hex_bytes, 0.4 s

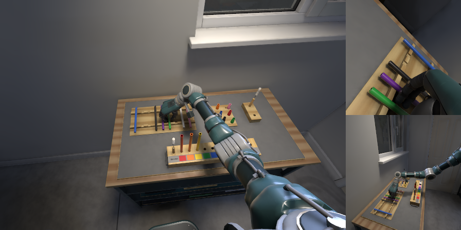R -22 677 501, -1 99 12, -99 0 -11, 18, tips 15 30 124, 24 63 125, 7 63 125, -10 40 66, -21 39 59. Base. Head -10 52. Camera 716, 0 79 61, 100 0 0

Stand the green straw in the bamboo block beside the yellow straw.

8067FE80C800800800E637FF8488008007CC80D7FE7BF808800800800800800800800800800800800
